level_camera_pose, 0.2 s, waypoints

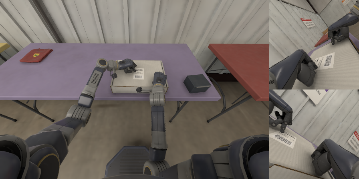R 148 481 467, 15 76 64, 18 -65 74, 0, tips 21 44 80, 17 51 125, 6 44 74, -10 40 66, -22 39 59. L 0 477 542, 50 83 23, -76 55 -35, 0, tips 21 -44 80, 17 -48 124, 6 -44 74, -10 -40 66, -22 -39 60. Base. Camera 560, 0 79 61, 100 0 0
R537620367515576564518435574000t500500500i500500500m500500500r500500500l500500500 L500619385550583523424555465000t500500500i500500500m500500500r500500500l500500500 B500500500

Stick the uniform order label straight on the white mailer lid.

R538622367516577562519436574000t501499501i500501500m500500501 L500621392550584523424555465000i499494501
